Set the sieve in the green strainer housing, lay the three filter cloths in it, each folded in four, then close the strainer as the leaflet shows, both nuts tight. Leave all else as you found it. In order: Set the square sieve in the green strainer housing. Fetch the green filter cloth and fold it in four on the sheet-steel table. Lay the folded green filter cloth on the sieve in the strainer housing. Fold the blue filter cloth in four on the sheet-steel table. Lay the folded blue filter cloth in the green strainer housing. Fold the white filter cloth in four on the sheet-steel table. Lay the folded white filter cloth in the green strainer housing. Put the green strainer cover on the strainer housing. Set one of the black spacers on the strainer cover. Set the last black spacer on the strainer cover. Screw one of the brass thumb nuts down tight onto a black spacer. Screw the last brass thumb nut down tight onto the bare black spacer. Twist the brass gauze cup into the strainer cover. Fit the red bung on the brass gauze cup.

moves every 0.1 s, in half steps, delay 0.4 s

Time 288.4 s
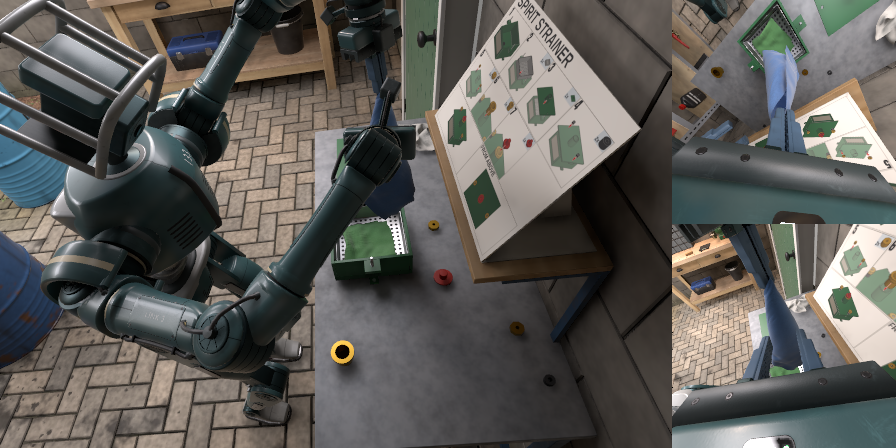C551 R507627395512550586599500486035e450628301 L508621422512598486575500567002e447594474

hold
hold
hold
R497510503502502499496 L500500500500492500500e495492497
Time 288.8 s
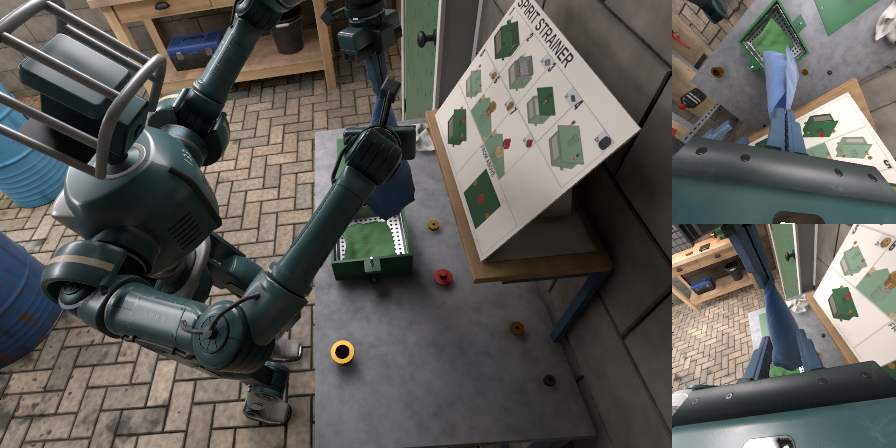C551 R507627395512550586599500486035e450628301 L508621422512598486575500567002e447594474

R494522505504502499500 L501498502500482500500
R491534505509502498500 L501498502500474500500
R487540506511504498500 L503500503500470500500
R486544505511504498500 L501498504500468500500
R484544506509504498500e488530471 L501496504500468500500
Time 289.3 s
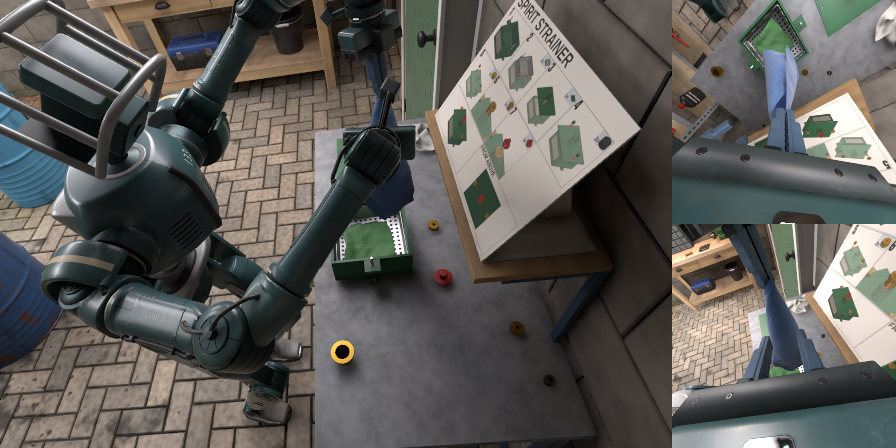C551 R507627395512550586599500486035e450629301 L508621422512598486574500567002e446593473

R485544507509504498500e489528475 L501498504500468500500e491488492
R487544506511504498500e489532478 L501498504500466500500
R487546506511504498500e490538479 L501498504500466500500
R487542506510504496500 L501496504500468500500
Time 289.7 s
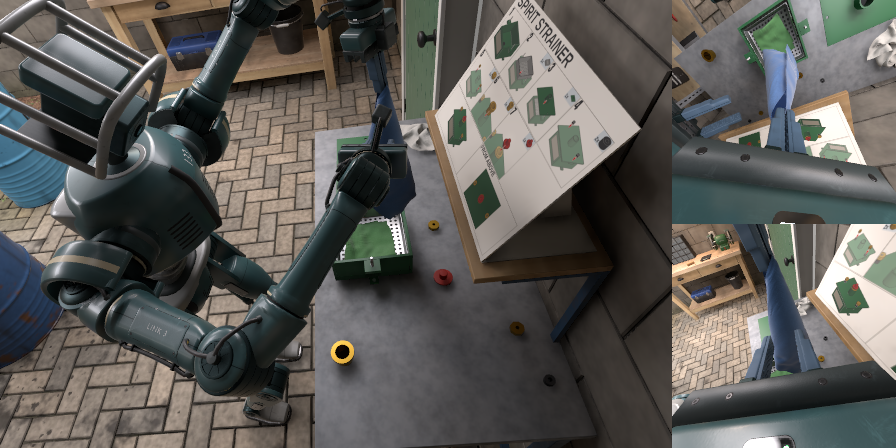C551 R504636397516543589599499483031e448637295 L508621423515598490556500583002e445592473

R485544507510504499500 L501498504500468500500
R487544506510504499500 L501498504500468500500
R487544506510504496500 L501498504500468500500
R487544506510504496500 L501498504500468500500
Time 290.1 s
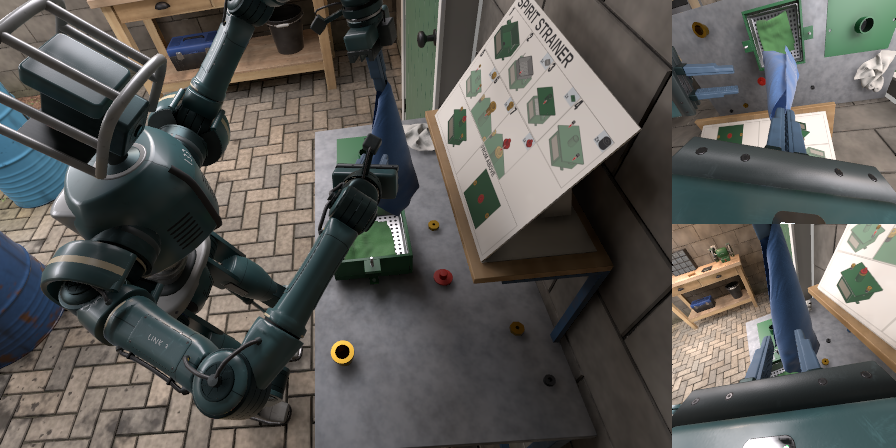C551 R501646398520535592598499479031e446643290 L508620423517598494533500594002e443590472

R487544506511504498500 L501498504500466500500
R488544508511504498500 L501498504500466500500
R492544512510504496500 L501498504500468500500e492488488
R496542520510504499500 L501498504500468500500
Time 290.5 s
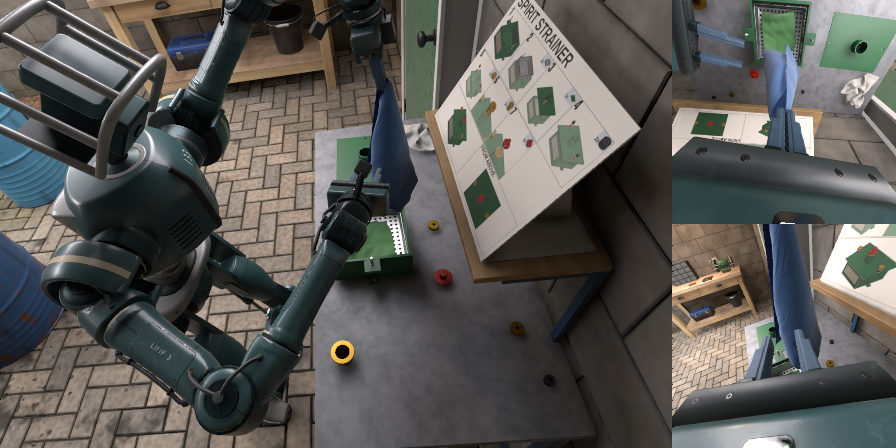C551 R498656400523528593597499476031e444652287 L509620424518598498509500600002e443588470

R500538527510504499500 L501498504502468499500
R506534532510504496500 L500498506502468499500
R511530531507504496500 L500498506500470500500
R512522529506504498500 L500498503500474500500e507506496
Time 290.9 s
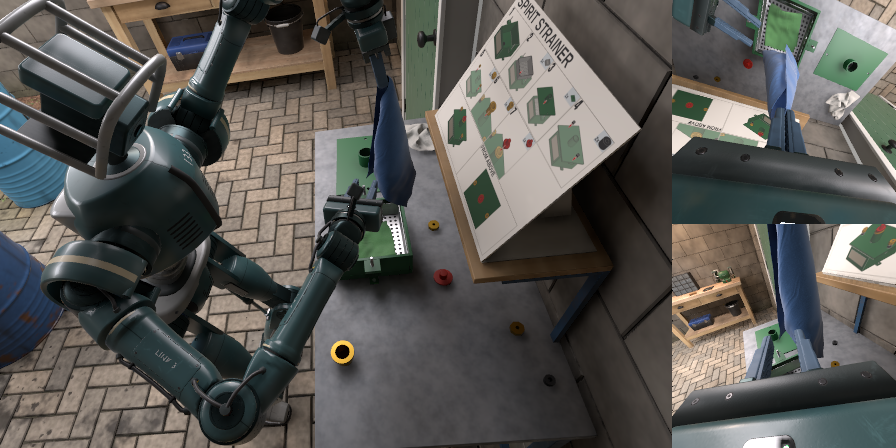C551 R495664401526520594596499473031e441661286 L509619425518598502487500599002e442587468

R510516523506502498500 L501500502500480500500
R506512516504502499500 L501500502500486500500
R502508509 L498498501500492500500
R500502503
